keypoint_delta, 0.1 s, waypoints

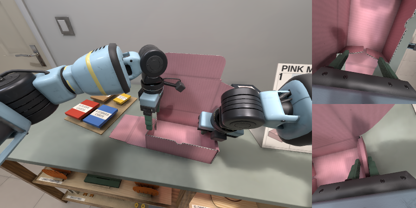R 196 338 275, 8 90 43, 97 4 -26, 24. L -9 295 312, 1 100 1, -27 1 -96, 87. Base. Camera 382, 0 60 80, 100 0 0

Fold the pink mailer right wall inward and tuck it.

R501517506511505491502502493 L501507501498501497500500506 B500500500
